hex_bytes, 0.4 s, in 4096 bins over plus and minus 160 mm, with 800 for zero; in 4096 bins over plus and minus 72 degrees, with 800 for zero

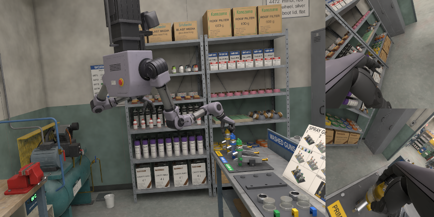R 412 441 1777, -1 100 0, 91 1 43, 37, tips 14 19 124, 23 72 125, 5 71 125, -11 40 61, -27 38 55. L -139 300 2147, 0 100 0, -76 0 -65, 96, tips 15 12 123, 26 -105 124, 5 -106 125, -16 -106 122, -40 -102 103. Base. Camera 583, -1 13 99, 100 8 0

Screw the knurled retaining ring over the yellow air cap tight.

7F97FC80180580BAAEC328008008007FF80F8018008008007FF80D7D780080D7EB800800800800800800000800800800800800800800800800800800800800800800800800800
